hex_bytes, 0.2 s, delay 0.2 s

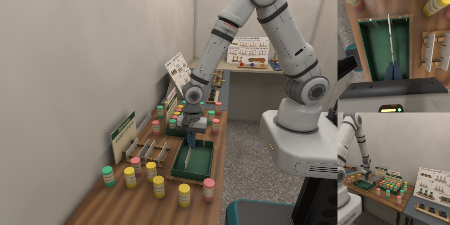R 73 494 674, -1 100 -4, -96 0 27, 1. Base. Camera 569, -2 45 89, 100 4 0

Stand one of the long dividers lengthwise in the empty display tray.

8047FD88D7F37C27FCFF4800800800
